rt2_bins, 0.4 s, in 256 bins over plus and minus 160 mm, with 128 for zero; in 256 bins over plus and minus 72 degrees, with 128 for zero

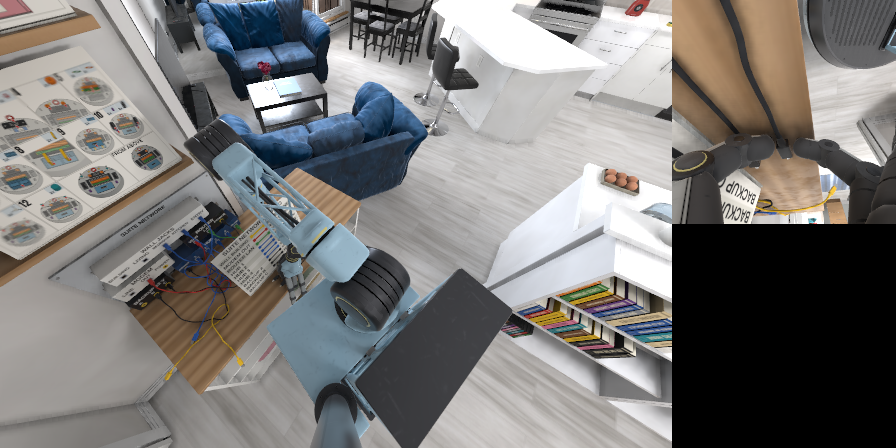R 429 110 827, -2 41 -91, -100 6 5, 20, tips 0 -23 158, 30 125 157, 0 20 160, -30 124 157. Base. Camera -7 158 1898, 41 -35 -84, -65 -76 0

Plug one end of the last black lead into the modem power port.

0 128 128 128 128 128 128 239 128 132 127 128 128 128 128 124 128 128 128 128 128 128 128
